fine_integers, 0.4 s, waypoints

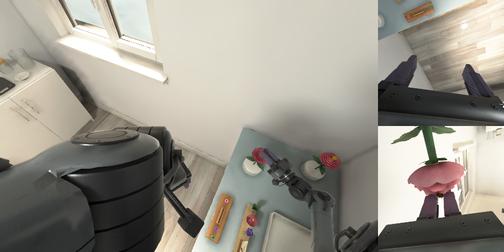R 320 -537 1003, 100 -1 -1, 1 100 0, 16. L 319 -34 1364, 0 0 -100, 0 100 0, 94. Base. Camera 220 -38 1757, 47 -30 -83, -53 -85 0
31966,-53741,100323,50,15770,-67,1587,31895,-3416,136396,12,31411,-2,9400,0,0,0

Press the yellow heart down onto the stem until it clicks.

31827,-53750,100025,125,15997,-130,891,31848,-3362,136390,14,31418,9,9400,-8,-10,2
